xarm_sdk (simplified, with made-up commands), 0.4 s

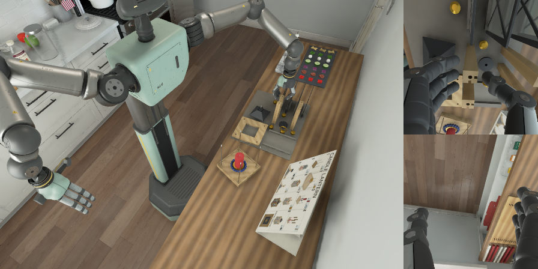R 202 -592 423, 1 0 -100, 91 41 1, 126, tips 0 -75 145, 23 74 147, 0 74 147, -23 74 147. L 479 515 182, 0 0 -100, 99 16 0, 34, tips 0 26 145, 23 -25 147, 0 -25 147, -23 -25 146. Base. Camera 792 -538 1188, -41 45 -80, 78 62 -6
right.set_servo_cartesian([202.3, -592.2, 423.4, 179.7, 0.2, 114.1])
right.set_gripper_position(850)
right.move_thumb(0.0, -75.3, 145.1)
right.move_index(23.0, 73.7, 146.7)
right.move_middle(0.0, 73.7, 146.7)
right.move_ring(-23.0, 73.7, 146.7)
left.set_servo_cartesian([479.0, 515.1, 181.8, -180.0, -0.2, 99.5])
left.set_gripper_position(226)
left.move_thumb(0.0, 26.1, 144.7)
left.move_index(23.0, -24.6, 146.5)
left.move_middle(0.0, -25.2, 147.0)
left.move_ring(-23.0, -24.5, 146.2)
base.move(0.0, 0.0, 0.0)

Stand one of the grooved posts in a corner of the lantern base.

right.set_servo_cartesian([202.1, -592.2, 423.4, 179.7, 0.2, 114.1])
right.move_middle(0.0, 73.6, 146.8)
right.move_ring(-23.0, 73.6, 146.8)
left.set_servo_cartesian([478.4, 515.5, 138.4, -180.1, -0.2, 99.5])
left.set_gripper_position(229)
left.move_thumb(0.0, 26.5, 144.7)
left.move_index(23.0, -25.0, 146.6)
left.move_middle(0.0, -25.1, 147.0)
left.move_ring(-23.0, -24.8, 146.2)
base.move(0.0, -0.1, 0.0)
